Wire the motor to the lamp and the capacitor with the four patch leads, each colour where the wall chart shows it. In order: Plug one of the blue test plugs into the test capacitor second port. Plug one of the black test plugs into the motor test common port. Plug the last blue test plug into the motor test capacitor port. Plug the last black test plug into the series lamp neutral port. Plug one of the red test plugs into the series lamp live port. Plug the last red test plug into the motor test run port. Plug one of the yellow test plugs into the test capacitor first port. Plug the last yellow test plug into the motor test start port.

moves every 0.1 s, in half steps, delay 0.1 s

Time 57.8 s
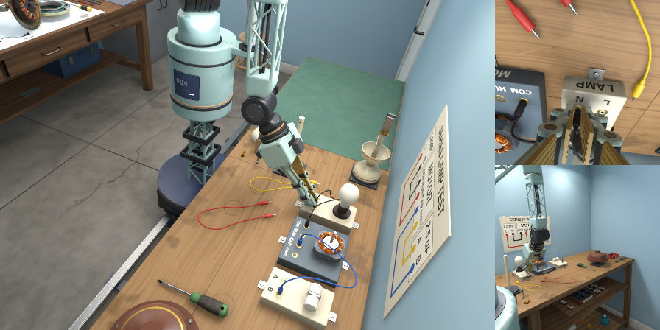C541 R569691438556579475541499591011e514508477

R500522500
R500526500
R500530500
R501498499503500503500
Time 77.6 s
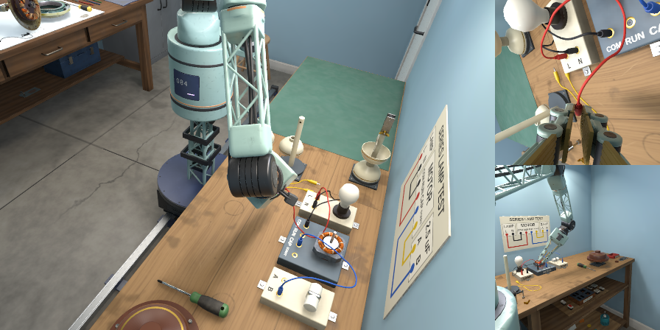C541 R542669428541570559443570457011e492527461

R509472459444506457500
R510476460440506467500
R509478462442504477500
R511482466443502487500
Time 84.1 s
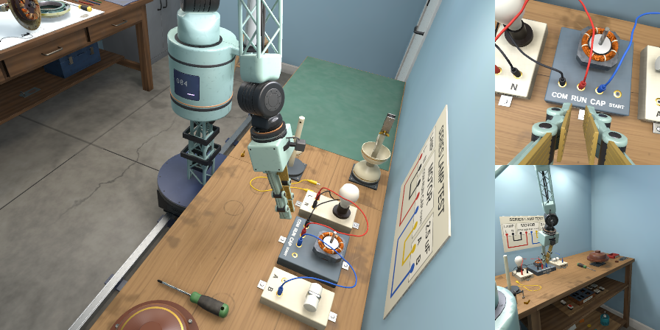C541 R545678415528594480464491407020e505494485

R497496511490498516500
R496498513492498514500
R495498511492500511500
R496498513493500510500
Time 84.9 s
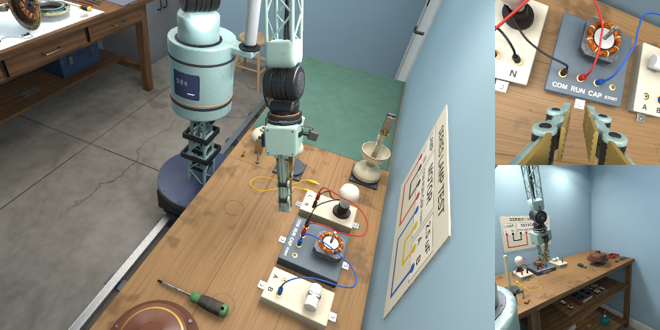C541 R545676419513594469469474409020e514490492

R492502511495500509500
R496500510495500509500
R499502513495498509500
R497500511495498509500
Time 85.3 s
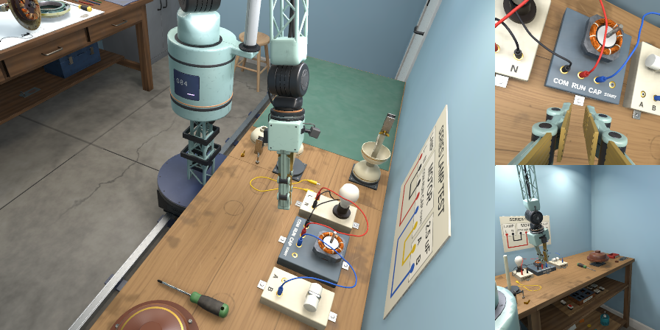C541 R545676421509593465471468410020e517489494

R500500508494498506500
R500500508494498506500
R499500510493498507500
R499500513490498507500
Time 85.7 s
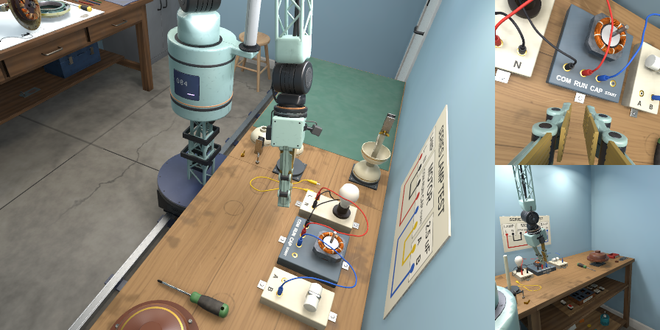C541 R545675423505592460474463411020e521488496

R499500518487496505500
R502498521483494503500
R506498523483492498500
R506500525484492490500
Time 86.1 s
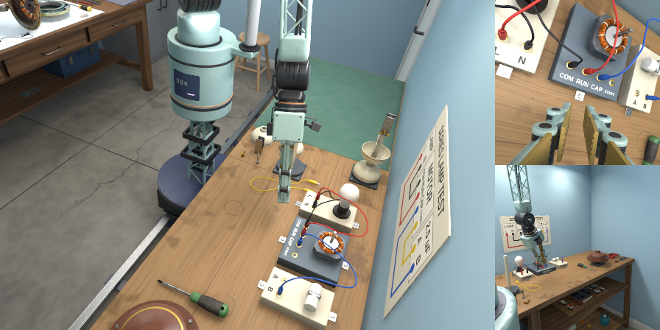C541 R545675426504588453478455414020e524488498

R506502528486492486500
R512502531490492479500
R513504532495492470500
R512504537502494463500
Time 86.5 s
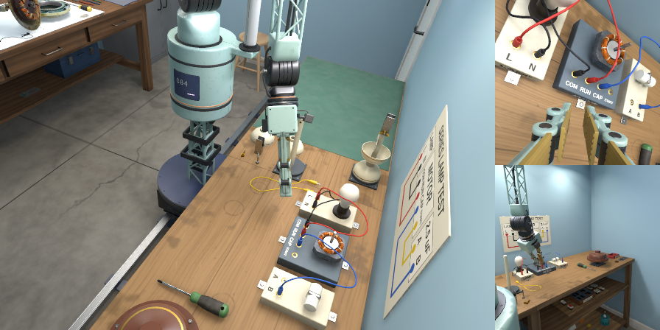C541 R547675433518581444477448418020e523491495

R515504539506496459500
R521506542512496453500
R525508549519496449500
R529512556524494446500
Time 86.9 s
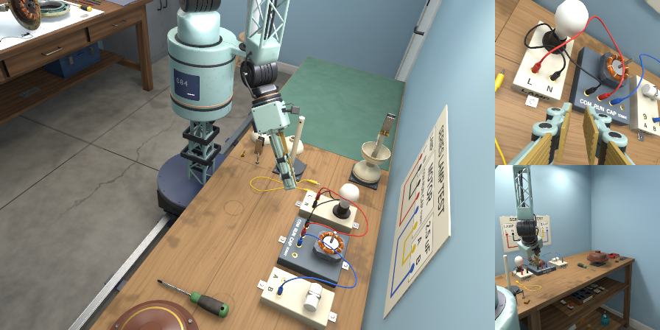C541 R551676443542574448464461415020e514496486

R538516567530492446500
R544522573533490451500
R545526566525488466500
R541528550516490477500
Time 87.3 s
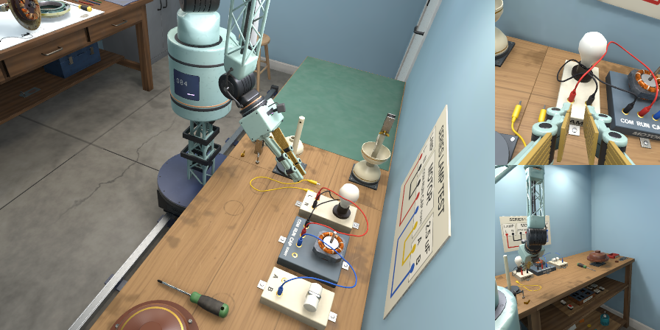C541 R560680457567564464458493409020e508510474

R532526533510492487500
R519520518
R507512507
hold
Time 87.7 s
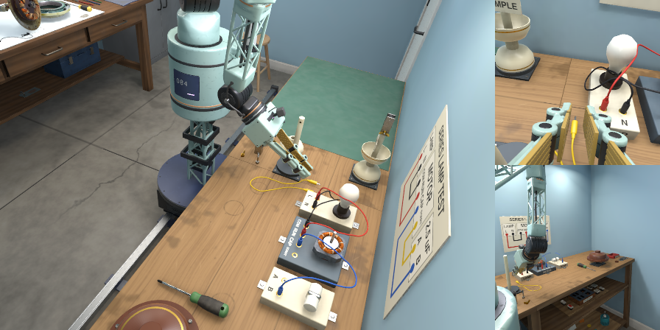C541 R566684464573561470461501408020e511516471

hold
hold
R504508498
R507518498
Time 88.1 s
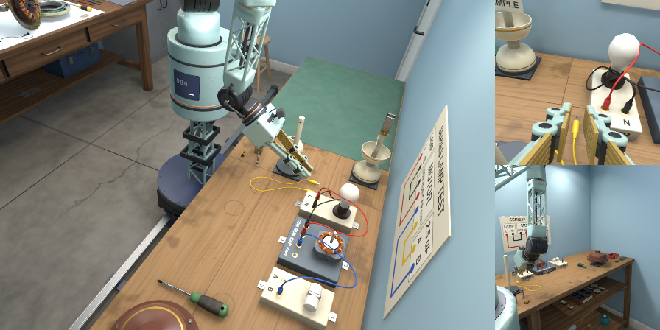C541 R566685464574561470462501407020e510517471

R511528497
R511534494
R513540493
R513542493499502499500
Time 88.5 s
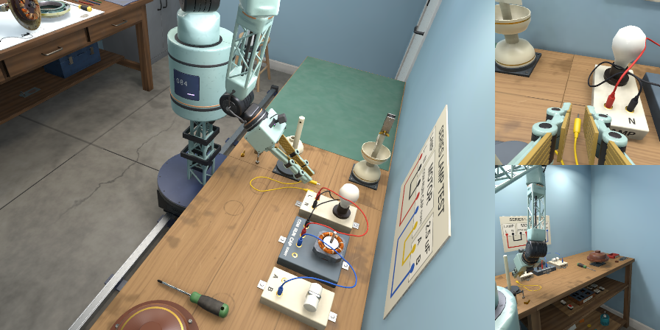C541 R569691463574561471462501407020e514525468

R510536496
R508530497
R506524500
R503518500
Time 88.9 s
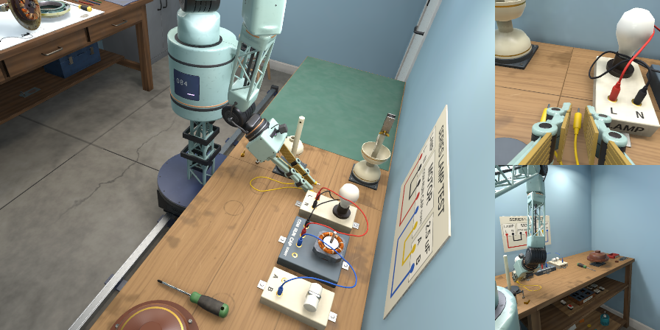C541 R571699462574560470462501408020e517533465

R501508499
hold
R500500500
hold
